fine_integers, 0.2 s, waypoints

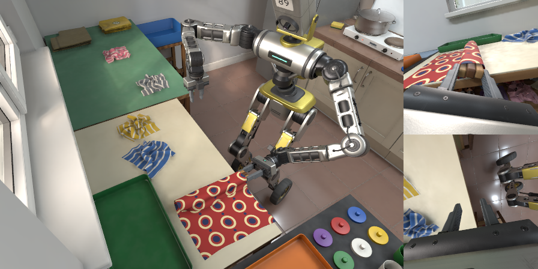R 380 -243 142, 0 0 -100, -97 26 0, 40. L 487 168 22, 97 -25 0, -23 -88 -41, 47. Base. Camera 1061 494 919, -49 -50 -72, -72 70 0
38040,-24272,14182,-19137,24903,15,4032,48693,16786,2161,-20233,7099,-21358,4732,0,0,0

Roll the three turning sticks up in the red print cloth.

38028,-24278,14181,-19137,24902,14,4032,48798,17039,2053,-21460,5678,-22197,733,3,0,0
